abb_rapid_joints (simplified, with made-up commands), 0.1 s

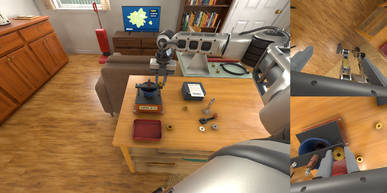R joints 89 56 -94 91 -91 85 70, 480 -309 187, 0 0 -100, -57 -82 0, 26. L joints -26 136 39 95 131 -90 30, 417 288 426, 0 0 -100, 0 -100 0, 110. Torso joints 454. Base. Head -27 46. Camera 112 -36 548, 62 -31 -72, -45 -89 0
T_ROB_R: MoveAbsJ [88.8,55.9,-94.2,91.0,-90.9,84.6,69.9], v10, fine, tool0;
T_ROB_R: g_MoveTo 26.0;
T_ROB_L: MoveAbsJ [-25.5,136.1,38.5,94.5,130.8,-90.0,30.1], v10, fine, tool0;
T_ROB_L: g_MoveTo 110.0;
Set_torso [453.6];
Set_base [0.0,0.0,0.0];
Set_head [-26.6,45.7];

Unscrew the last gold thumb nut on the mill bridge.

T_ROB_R: MoveAbsJ [88.2,56.1,-93.4,91.3,-91.2,84.9,40.0], v40, fine, tool0;
T_ROB_R: g_MoveTo 20.1;
T_ROB_L: MoveAbsJ [-25.5,136.0,38.5,94.6,130.8,-90.1,30.1], v10, fine, tool0;
Set_base [-0.2,0.0,0.0];
